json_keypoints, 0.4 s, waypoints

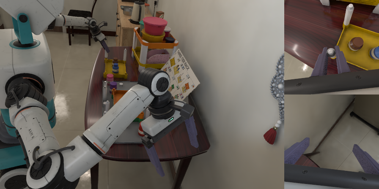R 427 -546 1110, 33 -26 -91, -94 -22 -27, 128. L 597 643 886, 49 9 -87, 19 -98 0, 21. Base. Camera 94 -864 1626, 41 71 -58, 90 -42 12
{"right": {"points": [387.6, -514.0, 1218.5, 496.2, -529.2, 1129.9, 357.7, -562.2, 1089.4]}, "left": {"points": [538.2, 632.3, 990.5, 600.8, 623.4, 886.5, 593.3, 663.2, 886.5]}, "base": [0.0, 0.0, 0.000]}

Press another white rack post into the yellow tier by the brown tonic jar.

{"right": {"points": [387.5, -514.1, 1218.2, 496.1, -529.3, 1129.6, 357.6, -562.3, 1089.1]}, "left": {"points": [537.4, 633.3, 981.0, 598.9, 629.8, 877.0, 593.4, 658.8, 877.0]}, "base": [0.2, 0.0, 0.000]}
